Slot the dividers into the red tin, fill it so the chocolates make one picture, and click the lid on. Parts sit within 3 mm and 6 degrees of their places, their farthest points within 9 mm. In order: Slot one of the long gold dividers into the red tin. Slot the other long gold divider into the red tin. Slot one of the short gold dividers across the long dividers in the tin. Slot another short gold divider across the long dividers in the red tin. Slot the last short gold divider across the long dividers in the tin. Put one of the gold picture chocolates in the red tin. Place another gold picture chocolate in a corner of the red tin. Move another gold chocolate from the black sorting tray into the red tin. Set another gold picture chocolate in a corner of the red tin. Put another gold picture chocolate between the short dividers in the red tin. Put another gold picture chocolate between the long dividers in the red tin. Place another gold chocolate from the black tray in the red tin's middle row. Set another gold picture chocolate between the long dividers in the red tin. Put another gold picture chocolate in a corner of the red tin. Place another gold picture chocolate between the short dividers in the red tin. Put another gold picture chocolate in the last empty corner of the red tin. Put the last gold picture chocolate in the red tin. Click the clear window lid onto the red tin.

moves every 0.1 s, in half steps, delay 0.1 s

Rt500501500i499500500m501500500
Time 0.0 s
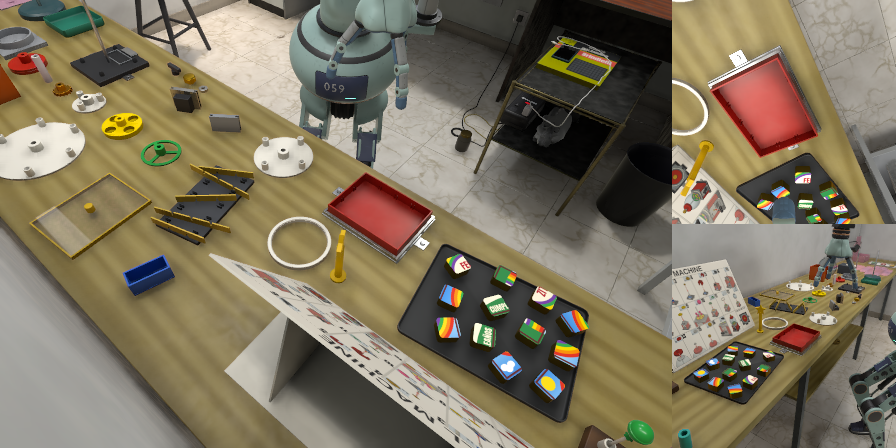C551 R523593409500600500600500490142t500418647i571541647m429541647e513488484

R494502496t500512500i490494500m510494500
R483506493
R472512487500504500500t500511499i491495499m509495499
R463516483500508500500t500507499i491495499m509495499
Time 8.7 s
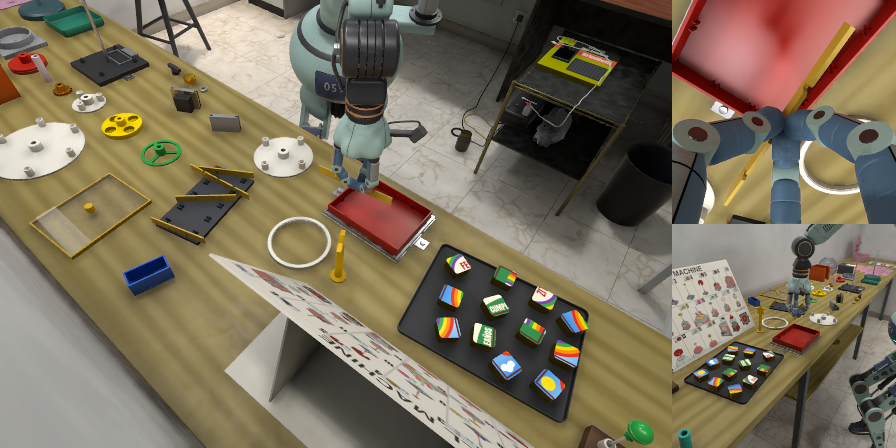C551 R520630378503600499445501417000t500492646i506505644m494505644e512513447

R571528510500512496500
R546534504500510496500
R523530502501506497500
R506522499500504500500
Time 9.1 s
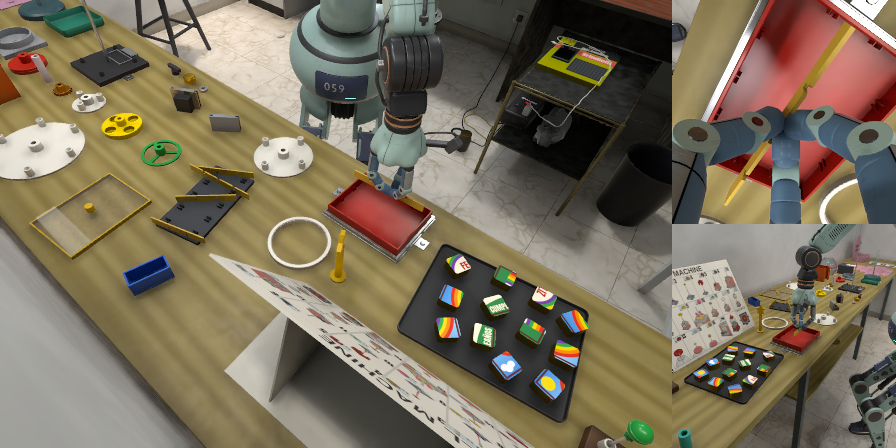C551 R534636380505600499438503421000t500492646i506505644m494505644e519515445

R500512500
hold
hold
hold
R498504496503500496500
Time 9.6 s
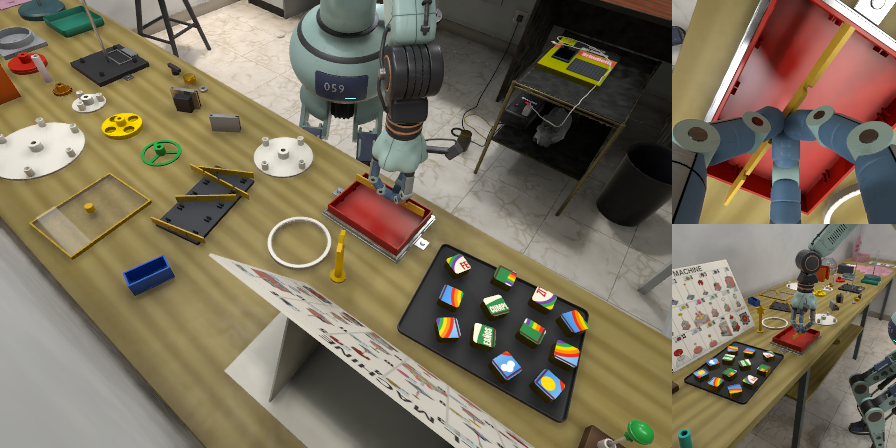C551 R535638380505600499437503422000t500492646i506505644m494505644e520516444

R499510494506500495500
R500514496
R500514500
R496508502
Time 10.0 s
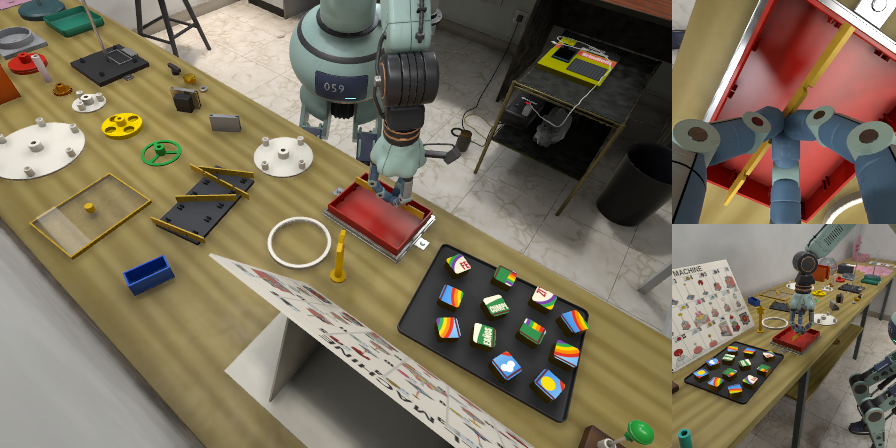C551 R535640379507600502437506422000t500492646i506505644m494505644e519519442

R495506503
R496504502501498502500
R499504503503498505500
R501506502504500505500
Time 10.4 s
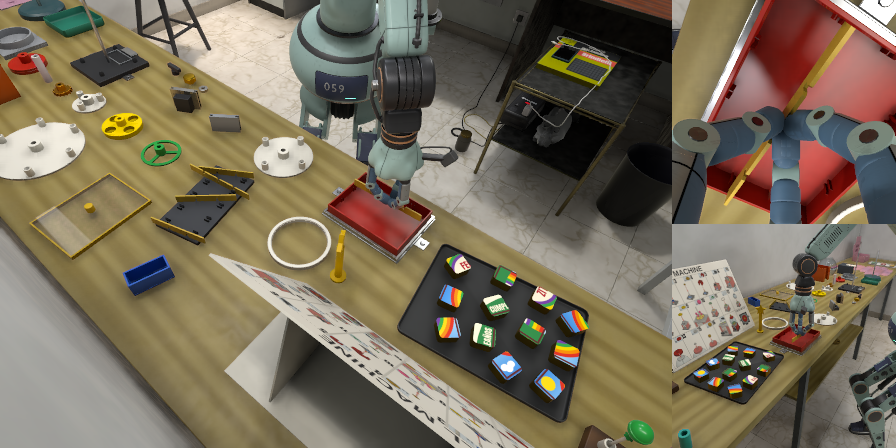C551 R534641380507600502438506422000t500492646i506505644m494505644e519519442

R502510499504502505500
R503510496
R503510496501500502500
R502512499
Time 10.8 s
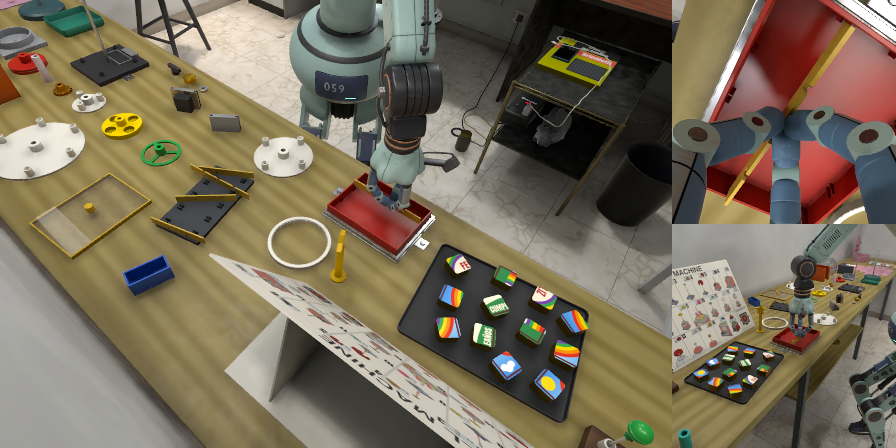C551 R534643380504600505437506422000t500492646i506505644m494505644e520521440

R500514500
R500514500
R500512500
R500508500
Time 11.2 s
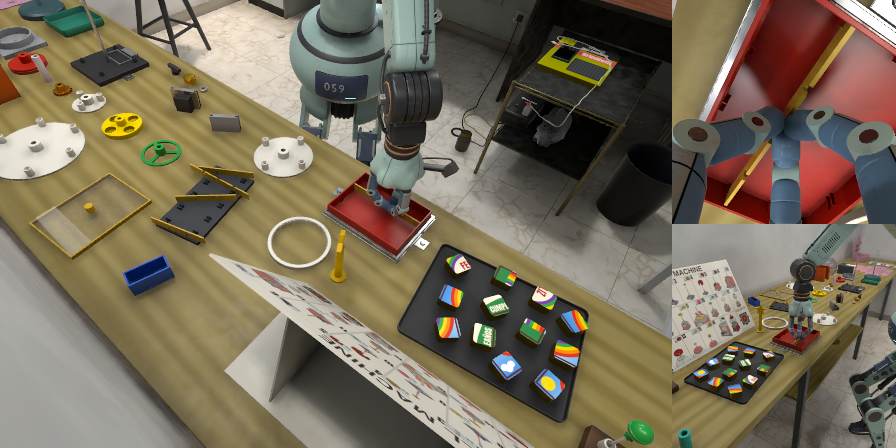C551 R534646380503600505437506422000t500492646i506505644m494505644e521523439

hold
hold
Rt500508496i492495495m508495495
Rt500499500i499500500m501500500
Rt500498500i502501500m498501500
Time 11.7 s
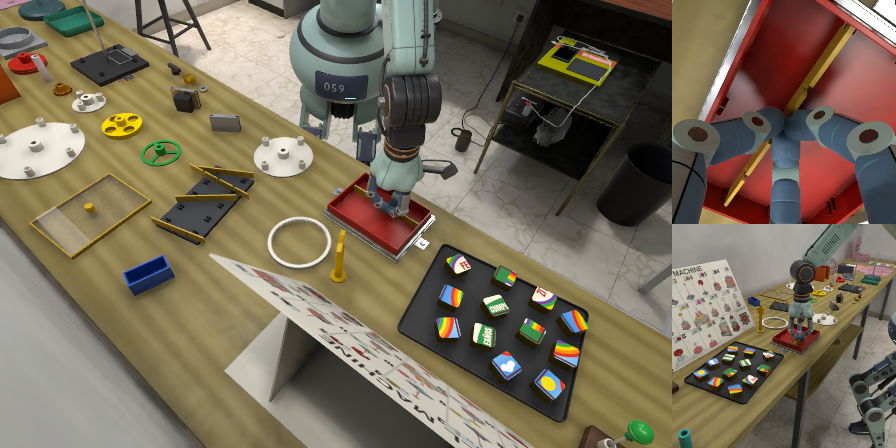C551 R534647380503600505437506422000t500492646i506505644m494505645e521524439

Rt500496500i504502500m497502500
Rt500496500
Ri502501500m498501500
Rt500497500i502501500m498501500
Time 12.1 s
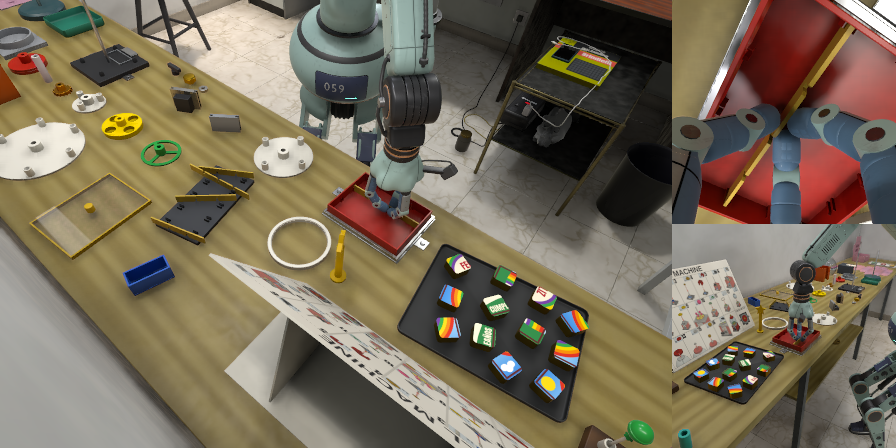C551 R534647380503600505437506422007t500488646i509507645m492507645e521524438

Rt500498500i503501501m497501501
Rt500498500i504501501m496501501
hold
Ri502500501m497500501
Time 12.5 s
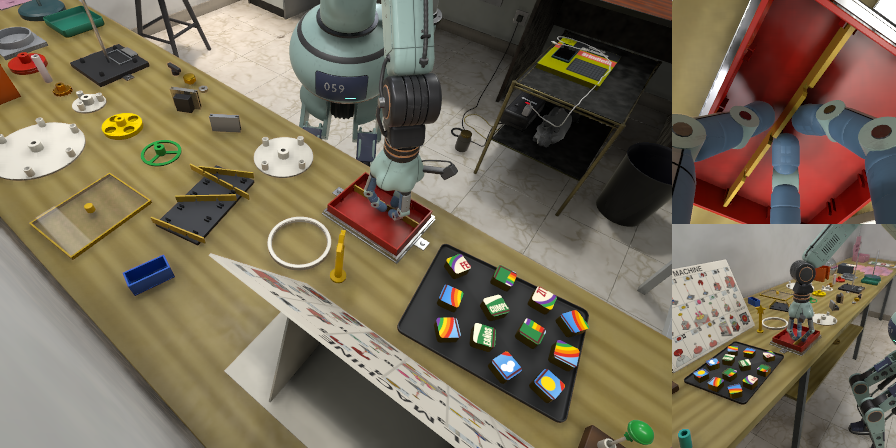C551 R534647380503600505437506422014t500484646i512508645m488508646e521524438

hold
Ri501500501
R500492500
R500480500
R494460501
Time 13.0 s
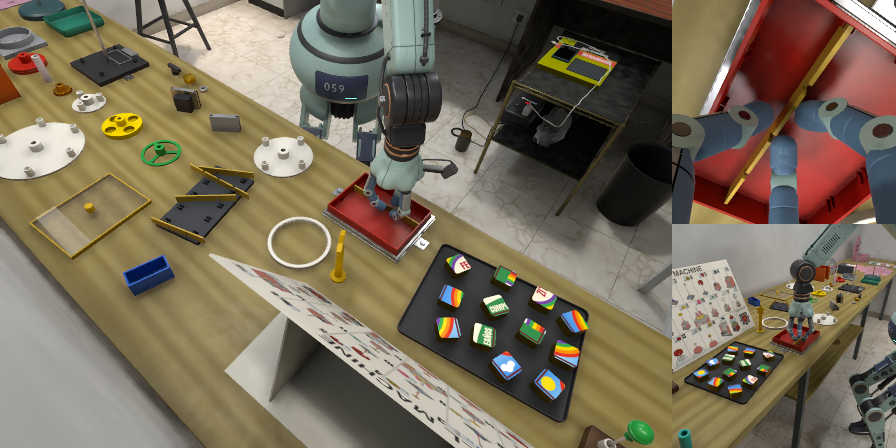C551 R534646380503600505437506422016t500484646i514508647m486508646e521523439

R480440505
R453434509500498500500
R418444515500496500500
R393458518499496503500
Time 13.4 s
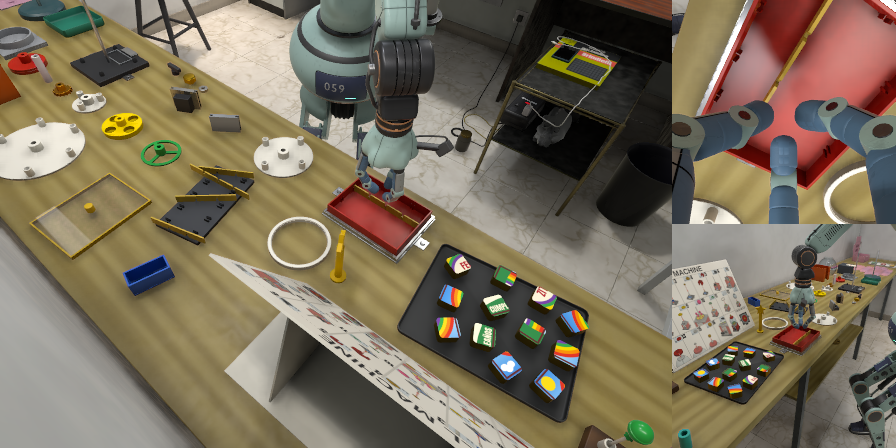C551 R527633381503600505438506422016t500484646i514508647m486508646e518516444

R381474520499496503500
R377488522498496501500
R375496523498494501500
R375498521499494503500
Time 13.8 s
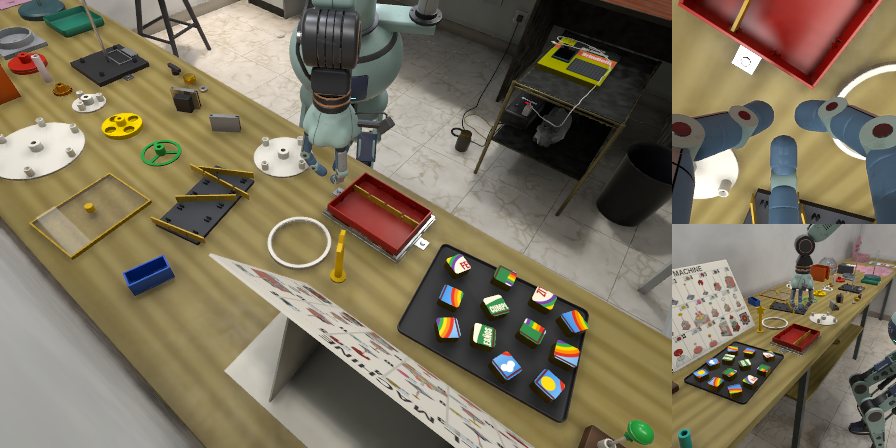C551 R501628385503600503441504420016t500484646i514508647m486508646e507510450

R373500522499496503500
R375502521499496503500
R375504521497496504500
R381510520497496504500
